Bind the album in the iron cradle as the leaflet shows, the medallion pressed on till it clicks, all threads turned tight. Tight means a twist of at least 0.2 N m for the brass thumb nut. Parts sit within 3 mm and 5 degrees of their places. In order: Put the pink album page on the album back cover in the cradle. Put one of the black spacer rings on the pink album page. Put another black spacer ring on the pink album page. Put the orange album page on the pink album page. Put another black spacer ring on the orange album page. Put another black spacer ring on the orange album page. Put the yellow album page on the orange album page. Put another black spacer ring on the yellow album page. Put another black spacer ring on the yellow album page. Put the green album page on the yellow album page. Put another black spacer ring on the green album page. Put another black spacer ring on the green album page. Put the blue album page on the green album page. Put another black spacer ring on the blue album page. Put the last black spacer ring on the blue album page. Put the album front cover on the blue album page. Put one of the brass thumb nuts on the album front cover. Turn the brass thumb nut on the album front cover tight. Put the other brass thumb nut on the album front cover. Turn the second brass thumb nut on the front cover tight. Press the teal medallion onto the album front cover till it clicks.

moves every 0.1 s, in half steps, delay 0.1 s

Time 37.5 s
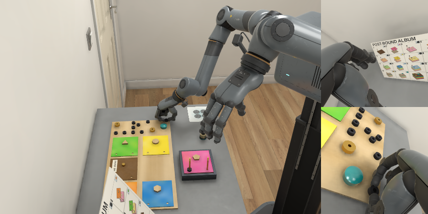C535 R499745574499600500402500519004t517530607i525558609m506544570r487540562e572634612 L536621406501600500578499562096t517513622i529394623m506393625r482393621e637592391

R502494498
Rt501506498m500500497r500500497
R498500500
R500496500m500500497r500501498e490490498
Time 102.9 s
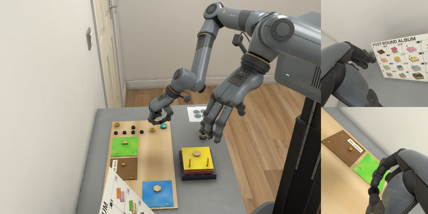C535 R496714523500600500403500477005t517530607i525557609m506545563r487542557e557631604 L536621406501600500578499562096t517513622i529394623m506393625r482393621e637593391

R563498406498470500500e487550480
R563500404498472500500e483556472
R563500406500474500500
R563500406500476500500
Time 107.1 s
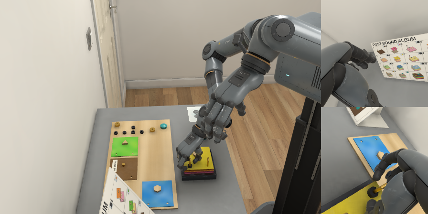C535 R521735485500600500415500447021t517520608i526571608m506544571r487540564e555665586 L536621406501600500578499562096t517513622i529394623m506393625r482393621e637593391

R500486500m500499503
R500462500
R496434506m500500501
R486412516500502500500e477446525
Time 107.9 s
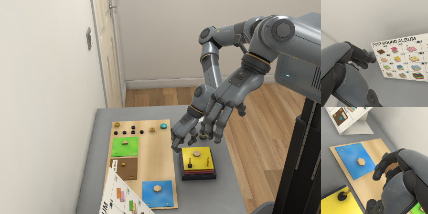C535 R512716497500600500413500450021t517520608i526572609m506544575r487540567e552645597 L536621406501600500578499562096t517513622i529394623m506393625r482393621e637593391

R425500594500512500500e509422532
R425502594502514502500e507426524
R425502594502514502500
R425500594500514500500
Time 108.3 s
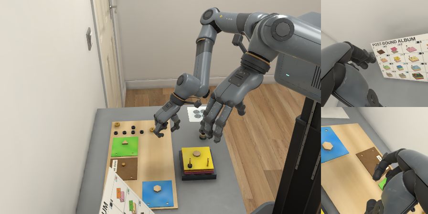C535 R495716517500600500409500459021t517520608i526572609m506544575r487540567e554629603 L536621406501600500578500562096t517513622i529394623m506393625r482393621e637593391

R425500596500514500500
R425502594500516500500
R425506594500516500500
R427512594502514500500
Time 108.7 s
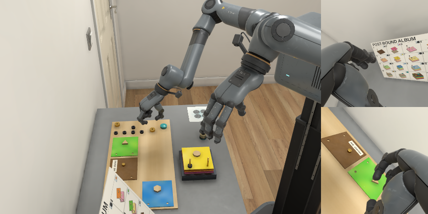C535 R479716538500600499405500469021t517520608i526572609m506544575r487540567e554621603 L536621406501600500578500562096t517513622i529394623m506393625r482393621e637593391

R429528590502512502500
R432546584500512502500
R444568570500510502500
R459588547500508502500
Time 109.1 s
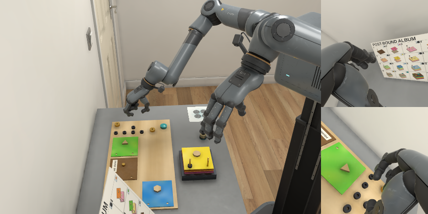C535 R463723558500600499402500478021t517520608i526572609m506544575r487540567e553630602 L536621406501600500578500562096t517513622i529394623m506393625r482393621e637593391

R477590527502506500500
R492570508502504500500
R500544500
hold
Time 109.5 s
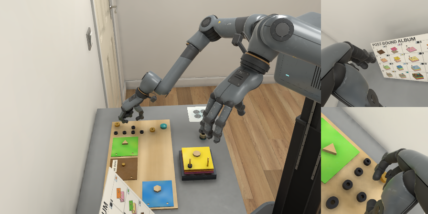C535 R459739563501600500402501482021t517520608i526572609m506544575r487540567e553643598 L535621406501600500578500562096t517513622i529394623m506393625r482393621e637593391

R502502498
hold
hold
R498518498t500505500i500495500
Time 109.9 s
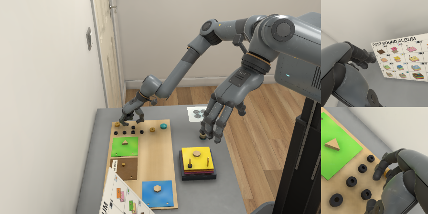C535 R459741563500600500402500482021t517520608i526572609m506544575r487540567e553645597 L536621406501600500578500562096t517513622i529394623m506393625r482393621e637593391

R498532498
R500530498e500518488
R502520500i500495500
R500510500t500501500i500496500
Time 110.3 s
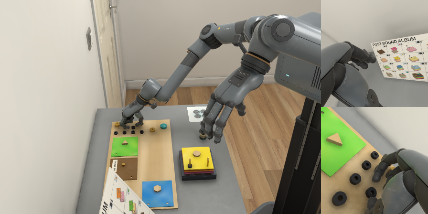C535 R459746563500600500402500482014t517525608i526567609m506544575r487540567e553649595 L536621406501600500578499562096t517513622i529394623m506393625r482393621e637593391

Rt500502500i500496500
Rt500503500i500496500
Rt500504500i500496500
Rt500504500i500496500
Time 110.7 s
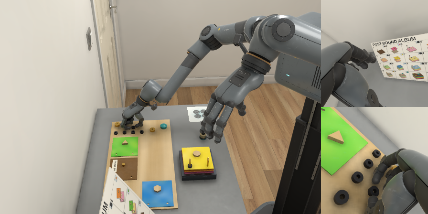C535 R459747563500600500402500482010t517527607i525562608m506544575r487540567e552650595 L536621406501600500578500562096t517513622i529394623m506393625r482393621e637593391

Rt500504500i500496500
Ri500496500
Rt500499500i500500501
Rt500501499i500498499m500500499r500500499
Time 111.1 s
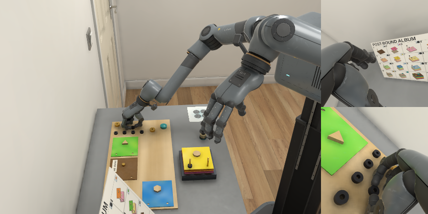C535 R459747563500600500402500482005t517530608i525559609m506544575r487540567e552650595 L536621406501600500578500562096t517513622i529394623m506393625r482393621e637593391

Rt501503498i500496497m500500497r500500497
R502498502t501505498
R502492502m500500497r500500497
R500482500t500506499i499495498m500500497r500500497
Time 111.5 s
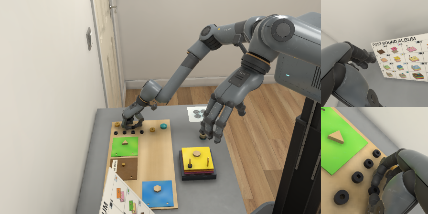C535 R459747563500600500402500482005t518530607i525558608m506544573r487541564e553650595 L536621406501600500578499562096t517513622i529394623m506393625r482393621e637593391

R500476498m500500497r500500497
R500482500i500494498m500500497r500500497
Rm500500497r500500497
hold
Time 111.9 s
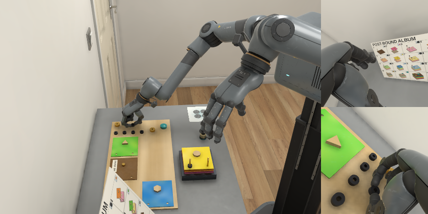C535 R459743563500600500402500482004t517531607i525559609m506544569r487541561e553646596 L536621406501600500578500562096t517513622i529394623m506393625r482393621e637593391

Rt502505498m500500497r500501497
R500496500
R502474498500498500500m500500497
R506446496
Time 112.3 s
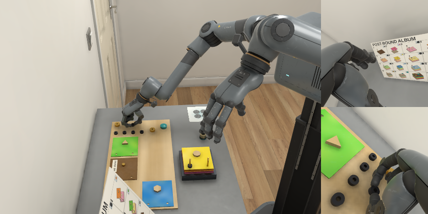C535 R459743563500600500402500482004t517531607i525558609m506544566r487541557e553644597 L536621406501600500578499562096t517513622i529394623m506393625r482393621e637593391

R516416488500496500500m500501498r500501499
R529402475500492500500
R549406455500490500500
R566424438500490498500
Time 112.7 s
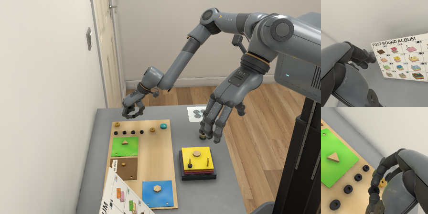C535 R463724559499600500403499478004t517531607i525558609m506545564r486542556e554626603 L536621406501600500578499562096t517513622i529394623m506393625r482393621e637593391

R580448424500490498500
R588470415500488498500e506456502
R590486415498486498500e506484502
R588494415498486498500e506508504
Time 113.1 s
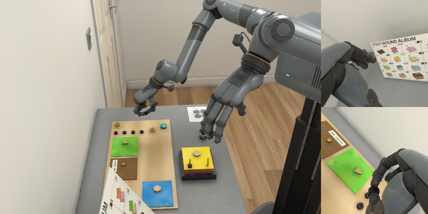C535 R481714542500600501405500469004t517531607i525558609m506545563r486542556e556616604 L536621406501600500578499562096t517513622i529394623m506393625r482393621e637593391

R588498415500486500500e504526504
R590498413500486500500e500534504
R590500413498486498500e498546498
R590498413498486498500e498560494
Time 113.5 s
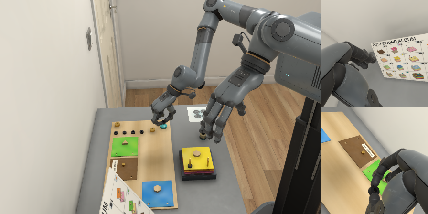C535 R500714523500600500408500460004t517531607i525558609m506545563r486542556e557624605 L536621406501600500578499562096t517513622i529394623m506393625r482393621e637593391

R590498413500488500500e498574490
R590498413500488500500e498584484
R588498413500488500500e495590472
R588500415500490500500e495594460
